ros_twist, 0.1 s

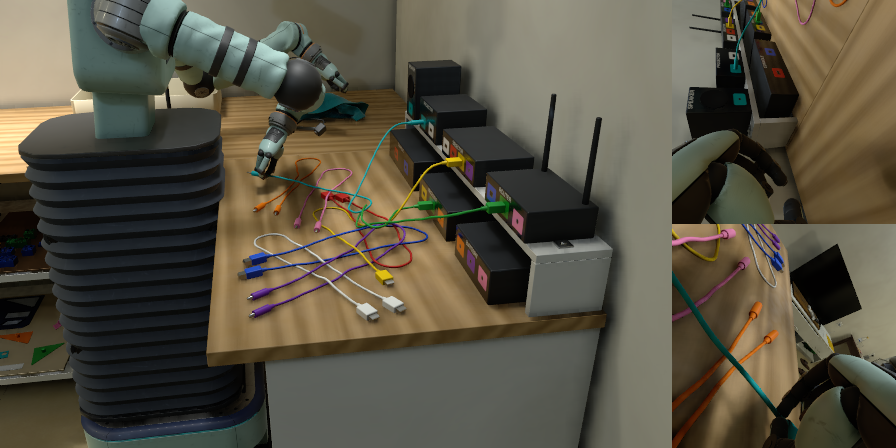R 268 -58 27, -27 5 -96, -53 -84 10, 0, tips 14 31 90, 16 44 92, 5 37 53. L 506 334 120, 56 26 -79, -42 91 0, 8, tips 15 -25 90, 15 -54 91, 6 -37 62. Base. Camera 246 -1387 531, 12 90 -43, 99 -14 -2

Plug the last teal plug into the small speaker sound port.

right_twist: {linear: {x: 0.000, y: 0.000, z: 0.000}, angular: {x: 0.00, y: 0.00, z: 0.00}}
right_gripper: {position: 0.001}
right_thumb: {thumb_x: 0.000, thumb_y: 0.000, thumb_z: 0.000}
right_index: {index_x: 0.000, index_y: 0.000, index_z: 0.000}
right_middle: {middle_x: 0.000, middle_y: 0.000, middle_z: 0.000}
left_twist: {linear: {x: 0.000, y: 0.000, z: 0.000}, angular: {x: 0.00, y: 0.00, z: 0.00}}
left_gripper: {position: 0.008}
left_thumb: {thumb_x: 0.000, thumb_y: 0.000, thumb_z: 0.000}
left_index: {index_x: 0.000, index_y: 0.000, index_z: 0.000}
left_middle: {middle_x: 0.000, middle_y: 0.000, middle_z: 0.000}
cmd_vel: {linear: {x: 0.000, y: 0.000}, angular: {z: 0.00}}
